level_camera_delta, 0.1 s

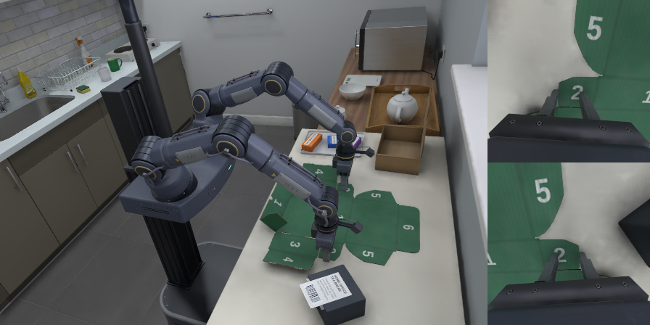R 141 885 775, 3 100 7, -36 8 -93, 41. L 268 885 1101, -2 100 -7, -36 -7 -93, 41. Base. Camera 899, -8 55 83, 99 14 0

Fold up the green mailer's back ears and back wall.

R501498502500500500499 L499498498500500500499 B500500500
